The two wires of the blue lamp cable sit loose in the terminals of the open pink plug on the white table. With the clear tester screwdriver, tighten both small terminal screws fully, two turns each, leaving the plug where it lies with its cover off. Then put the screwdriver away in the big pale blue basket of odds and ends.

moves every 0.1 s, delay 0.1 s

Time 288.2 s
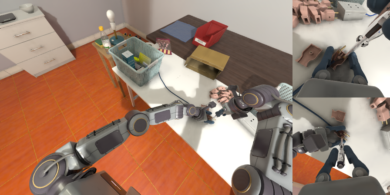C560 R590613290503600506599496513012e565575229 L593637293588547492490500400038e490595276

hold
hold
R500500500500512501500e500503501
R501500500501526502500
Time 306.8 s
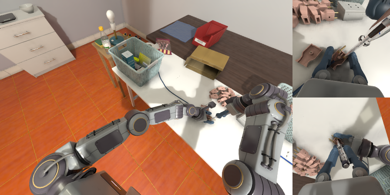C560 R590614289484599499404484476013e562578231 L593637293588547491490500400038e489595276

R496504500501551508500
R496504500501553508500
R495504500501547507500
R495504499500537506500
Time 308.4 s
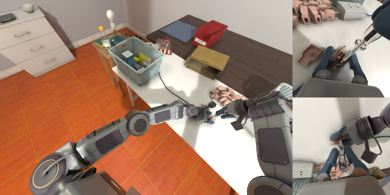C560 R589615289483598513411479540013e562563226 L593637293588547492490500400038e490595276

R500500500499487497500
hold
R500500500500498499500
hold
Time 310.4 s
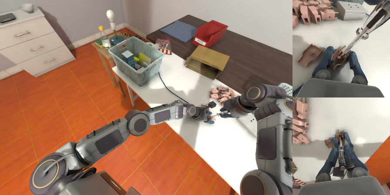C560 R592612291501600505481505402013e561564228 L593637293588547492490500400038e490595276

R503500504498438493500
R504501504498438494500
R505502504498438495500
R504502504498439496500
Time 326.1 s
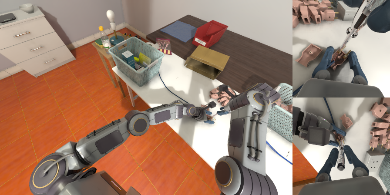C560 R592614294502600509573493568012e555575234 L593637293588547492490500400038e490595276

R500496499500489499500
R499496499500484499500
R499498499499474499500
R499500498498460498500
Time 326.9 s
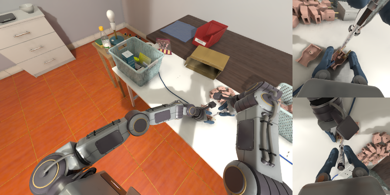C560 R592613293501600506505494600012e556569232 L593637293588547492490500400038e490595276

R500500497498439496500
R501500497498439496500
R501500497498439497500
R502500497498440497500
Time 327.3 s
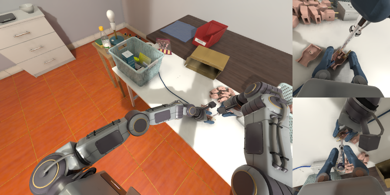C560 R592613292501600504437497578012e558565230 L593637293588547492490500400038e490595276

R503500497498440497500
R503500498498440496500
R503501499498439496500
R503500500498439496500
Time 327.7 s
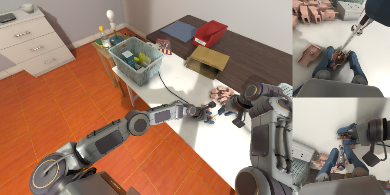C560 R593613291503600503401502516012e560566229 L593637293588547492490500400038e490595276

R503500500497439497500
R503500501497440497500
R502501501498443497500
R501501501499460497500
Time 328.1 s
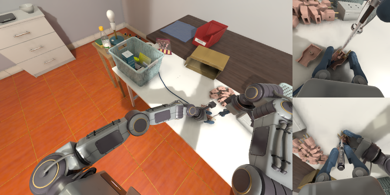C560 R594613291505600503416506446012e562571230 L593637293588547492490500400038e490595276

R501502500499479498500
hold
hold
hold
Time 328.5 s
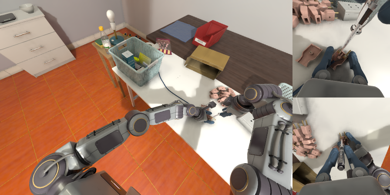C560 R594613292506600503433507426012e563574230 L593637293588547492490500400038e490595276

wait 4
R500500502
R500500503
hold
hold
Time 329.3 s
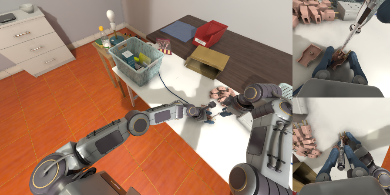C560 R594613292506600503433506426012e563575230 L593637293588547492490500400038e490595276

R500500501
hold
hold
hold
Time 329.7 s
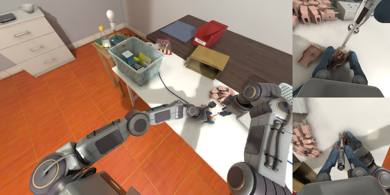C560 R594613292506600503433507426012e562575231 L593637293588547492490500400038e490595276

hold
R500501500500501500500
R500502500500502500500
R500502500500498500500
R500501500500495500500
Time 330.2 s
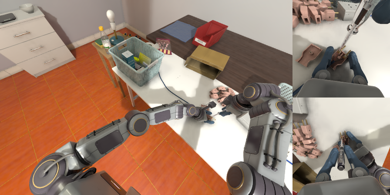C560 R594614293506600503432507427012e562576231 L593637293588547492490500400038e490595276

R500501499500499500500e499491498
R500501499500505501500e497489499
R500501499500502500500
R500501500500496500500e500501500
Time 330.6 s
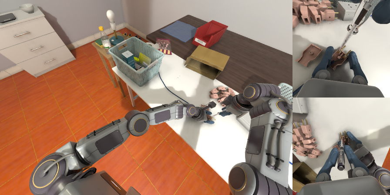C560 R594614293506600504432506427012e562574230 L593637293588547492490500400038e490595276

R499501500500497500500
R499501500500503500500
hold
R500502500500501500500
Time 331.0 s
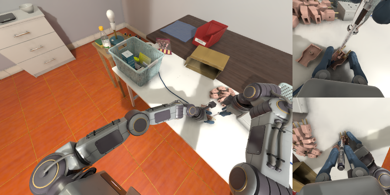C560 R594614293506600504433507426012e562573230 L593637293588547492490500400038e490595276

R500502500
R500502500500498500500
hold
hold
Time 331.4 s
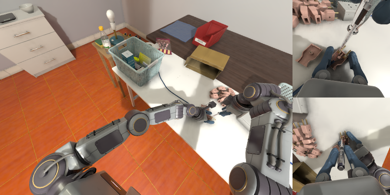C560 R594614293506600504433507426012e562573230 L593637293588547492490500400038e490595276

hold
R500501500500501501500
hold
R500501500500497500500
R500501500500493499500
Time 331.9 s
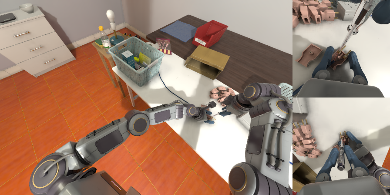C560 R594614293506600503433506426012e562573230 L593637293588547492490500400038e490595276

R500501499500498500500
R500501499500505501500
R500501499500503500500
R500501499500496500500
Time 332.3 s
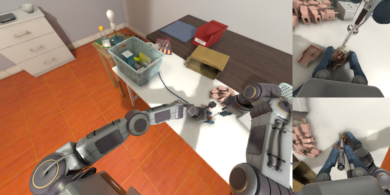C560 R594614292506600504434507425012e562573230 L593637293588547492490500400038e490595276

R500501499500495500500
R500502499500499500500
hold
R499502500499502500500
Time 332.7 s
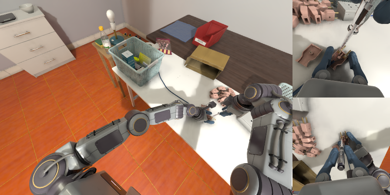C560 R595614292506600504436507423012e562572230 L593637293588547492490500400038e490595276

hold
hold
hold
R500501499501512500500
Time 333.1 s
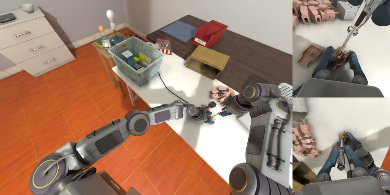C560 R594614292506600503435506424012e562573230 L593637293588547492490500400038e490595276

R500501499501525501500
R499501498502542503500
R498501498502553504500
R497501498502560504500
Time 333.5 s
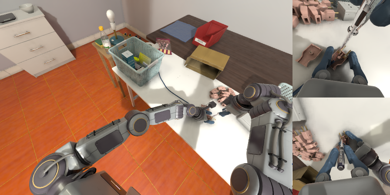C560 R594614292505600503418506442012e561571230 L593637293588547492490500400038e490595276

R497501498502562504500
R496501498502563504500
R496501499502563504500
R496501499502563504500
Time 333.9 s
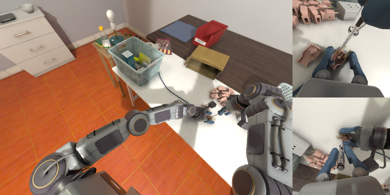C560 R594614292503600503401502512012e559566230 L593637293588547492490500400038e490595276

R497501500502563504500
R497501501502563504500
R497501501502563504500
R497501502502564504500
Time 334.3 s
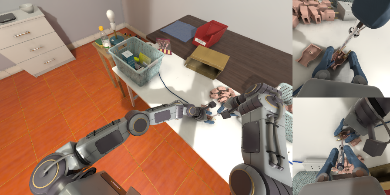C560 R592614292501600505436497577012e557567231 L593637293588547492490500400038e490595276

R498501502503564504500
R498501503503564504500
R499501503503562504500
R499501503502554504500
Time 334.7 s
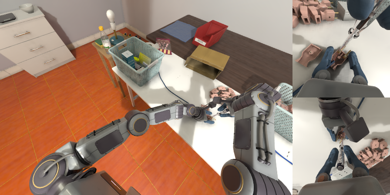C560 R592614292501600507507493599012e556570233 L593637293588547491490500400038e490595276

R500501502502543503500
R500501501501527502500
hold
hold
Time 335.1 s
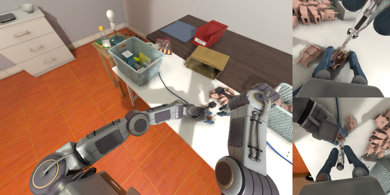C560 R591614293501600509558492581012e555574234 L593637293588547491490500401038e490595275

hold
hold
R500501499500491499500
R500500499499484499500 L500501500499499500510
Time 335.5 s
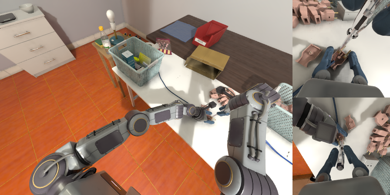C560 R591614293501600509561492579012e555574234 L593637293588547491490500401038e490595276

R500497499499483499500 L500501500500500500509
R500493499499486499500 L500501500500500500500
R500493500500484499500
R500495500499476499500
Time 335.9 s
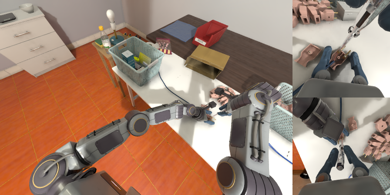C560 R591613293501600508546492588012e555573234 L594637293588547491490500401047e490595276

R500498499499462498500
R501499497498449497500 L500500500
R501500497498442496500 L499498500
R500500497498439496500 L498495500
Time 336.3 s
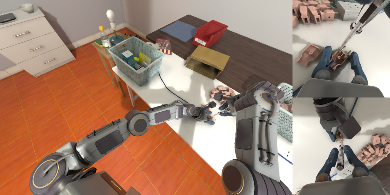C560 R592612292501600506501494600012e556569233 L594637293588547491490500400047e490595276

R498498497499439498500 L495490500
R495497496499438499500 L492486500500501501500
R492494495501438501500 L487484499500503502500
R488493494503438503500 L483483498501505503483
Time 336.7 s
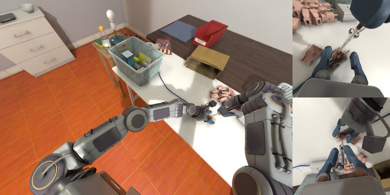C560 R591612291500600505433496574012e557564230 L592634293588547491490500401047e488591278

R487493494505439506500 L479483497501506503500
R486493494507439507500 L477483496501507503500
R488495494510439507500 L476483496500507504500
R488496494513439507500 L476483496500507504500
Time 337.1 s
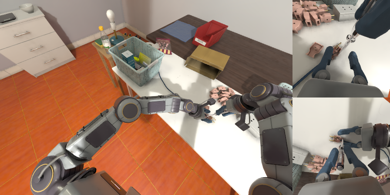C560 R586609289489599507401489509012e560559226 L585628292585550486483501401036e482581284

R489498495516439507500e516499488 L476484497500507504500
R489500496518440507500e517504490 L476484497501507504500
R489502496522441507500e518508491 L476484497501507504500
R488503496525442506500 L476484497501507504500
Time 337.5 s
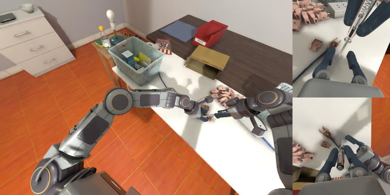C560 R582609288474596512422487439012e565558221 L576622291582554480476501403030e476572288

R488504496528443506500 L477484496500507504500
R487506496529445506500 L479485497500507503500
R489506497527454505500 L483488497500506503500
R492505498522465504500 L488492499
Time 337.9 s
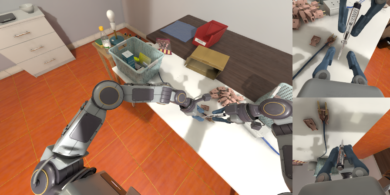C560 R578610286457588519479511403012e571563219 L568617290578558474468500405030e470565290

R495503499514480502500 L494496499
R498501499507491501500
hold
hold
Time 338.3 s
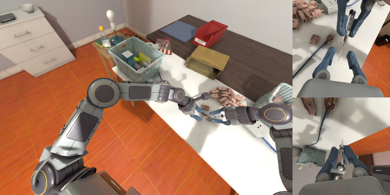C560 R576611286450584522502527404012e574567218 L566616289576559472466500406030e467563290

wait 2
L501502499500500500490
L503503499
L505506497
L507508496499499500500
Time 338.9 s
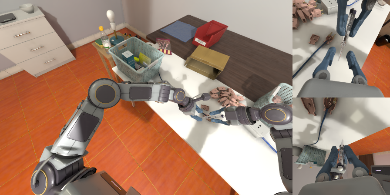C560 R576611286450583522502527404012e574567218 L567616289576559472466499406025e468563290

L509509495
L509510495498499501500
L508508496
L505506498499499500500
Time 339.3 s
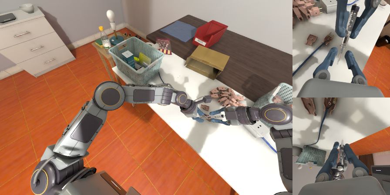C560 R576611286450584522502527404012e574567218 L570620287576559472467498406020e470566289

hold
hold
L501500500
L501500500500500500480
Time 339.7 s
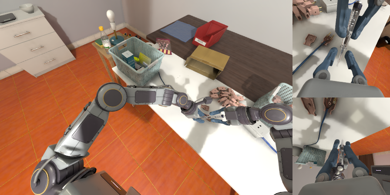C560 R576611286450584522502527404012e574567218 L570621287576558472468497405020e472567289

hold
hold
hold
hold
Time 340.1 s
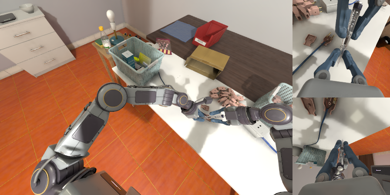C560 R576611286450584522502527404012e574567218 L571621287576558472468497405005e472567289

hold
hold
hold
hold
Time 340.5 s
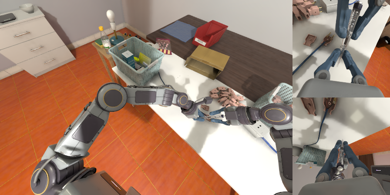C560 R576611286450583522502527404012e574567218 L571621287576558472468497405004e472567289

hold
R500501500500500500522
hold
hold
R500500500
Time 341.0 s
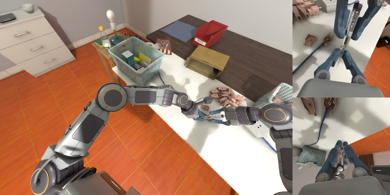C560 R576611286450583522502527404022e574567218 L571621287576558472468497405004e472567289

hold
hold
hold
Re499491496
Re498485494
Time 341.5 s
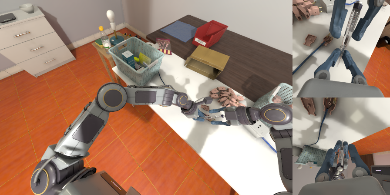C560 R576611286450583522502527404034e574567218 L571621287576558472468497405004e472567289

Re498482492
Re498484492
Re498487493
R500499500501498498500
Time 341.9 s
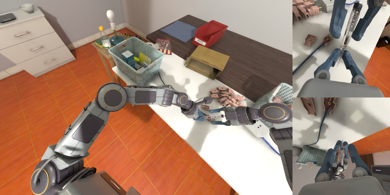C560 R576611286449583522502527404034e574563216 L571621287576558472468497405004e472567289

R500500500503496496500
R499499501505493493500
R499500501507491490500
R499500501510490487500
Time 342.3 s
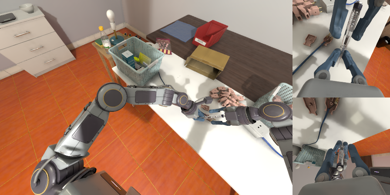C560 R576611286452585523506529405034e573559215 L571621287576558472468497405004e472567289

R499500501511490485500
R499500500512491484500
R500499500512492483500
R500499500513493483500
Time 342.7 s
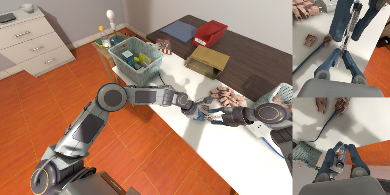C560 R576611286463589528523538410034e567552215 L571621287576558472468497405004e472567289

R500499500513494483500e472474495
R500500500514495483500
R500500500515496484500
R501500500515496484500
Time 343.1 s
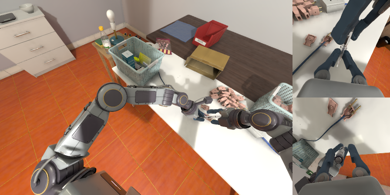C560 R576611286479589540538545420034e557543213 L571621287576558472468497405004e472567289

R500499500516497484500
R500499500516497484500
R500499500517498485500
R500500501517498485500
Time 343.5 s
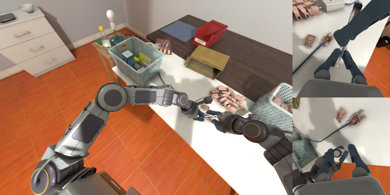C560 R576611286493583556551551431034e548537212 L571621287576558472468497405004e472567289

R500500501517499486500
R500500501518499486500
R500499501518500487489
R500500500518502488500
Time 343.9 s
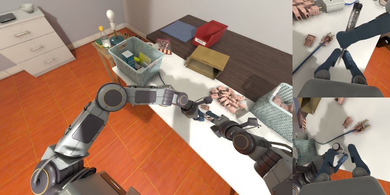C560 R576611287505570571561554443034e543535212 L571621287576559472468497405004e472567289

R500500501518505488500
R500500501517508488500
R501500501517510489500e493503507
R501500500516511489500e497504506
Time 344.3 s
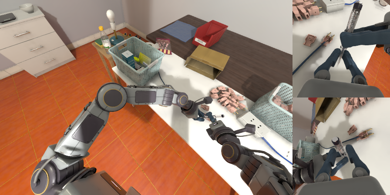C560 R576611287518552584567556451023e540536213 L571621287576558472468497405004e472567289

R501500500516512489500e501505507
R501499500516513489500e504508510
R501499500516513490500e511512513
R500499501516512490500
